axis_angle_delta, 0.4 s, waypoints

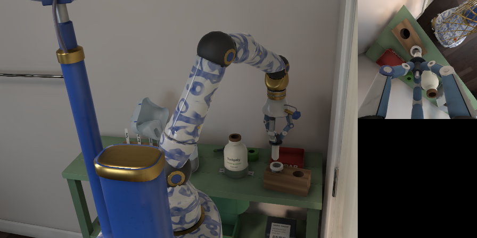R 422 -251 206, 0 0 -100, -30 96 0, 17, tips 0 -16 146, 14 9 146, -14 8 146. Base. Camera -772 -336 900, 84 30 -45, 29 -95 -10

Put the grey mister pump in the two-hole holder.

position: 0.6 -0.4 -3.5; rotation: -0.97 -0.22 -0.09 0.3; gripper: 0.2; thumb: 0.0 1.0 -0.5; index: -1.3 -0.7 -0.7; middle: 1.3 -0.7 -0.7
base: 0.0 0.0 0.0
